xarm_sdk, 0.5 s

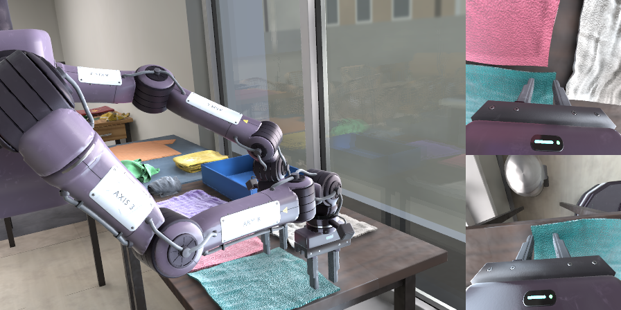R 598 -113 24, 0 1 -100, -100 1 0, 39. L 599 86 23, 0 0 -100, 100 0 0, 38. Base. Camera 57 -850 544, 42 87 -25, 89 -45 -8
right.set_servo_cartesian([597.8, -112.6, 24.2, 179.8, 0.3, -90.3])
right.set_gripper_position(300)
left.set_servo_cartesian([599.0, 85.9, 23.4, -179.9, 0.0, 89.8])
left.set_gripper_position(291)
base.move(0.0, 0.0, 0.0)

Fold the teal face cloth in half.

right.set_servo_cartesian([590.6, -111.7, 14.2, 180.2, 0.0, -90.3])
right.set_gripper_position(222)
left.set_servo_cartesian([591.8, 86.2, 12.9, -179.9, 0.0, 89.8])
left.set_gripper_position(214)
base.move(0.0, 0.1, 0.0)
